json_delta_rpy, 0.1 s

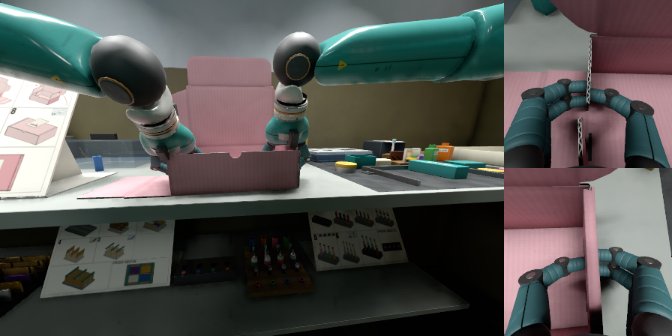R 596 -76 23, 54 -3 -84, 11 -99 11, 5, tips 0 -11 127, 12 12 129, -12 11 128. L 575 160 28, 76 8 -65, 11 -99 0, 0, tips 0 8 129, 12 -7 130, -12 -7 130. Base. Head 0 12. Camera 182 0 112, 98 0 -20, 0 -100 0

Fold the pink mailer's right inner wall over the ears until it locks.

{"right": {"grip": 0.00, "thumb": {"thumb_x": 0.0, "thumb_y": 1.4, "thumb_z": -0.1}}}
